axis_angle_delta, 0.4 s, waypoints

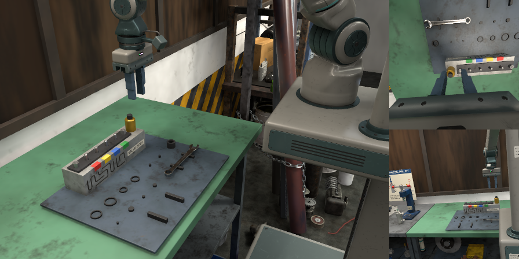R 508 273 205, 0 -1 -100, -1 100 -1, 30. Base. Camera -16 968 556, 40 -79 -47, -89 -45 0

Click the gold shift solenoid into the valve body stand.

position: -0.6 0.4 0.4; rotation: 0.24 -0.36 -0.90 0.1
base: 0.0 0.0 0.0
